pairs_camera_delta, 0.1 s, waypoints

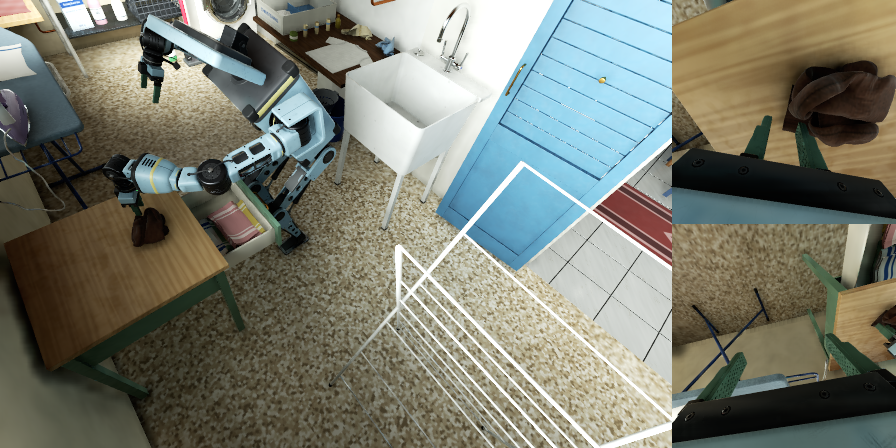R -754 -532 1337, -41 72 56, 63 67 -41, 110. L -742 -60 1247, -15 59 80, 18 81 -56, 34. Base. Camera 1806, 10 -58 -81

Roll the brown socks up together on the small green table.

R: position x=+0 y=+0 z=+0 | L: position x=+0 y=+15 z=+8 rotation rx=-0.8 ry=-0.1 rz=-0.1 | base forward=+0 left=+0 turn_left=+0.0
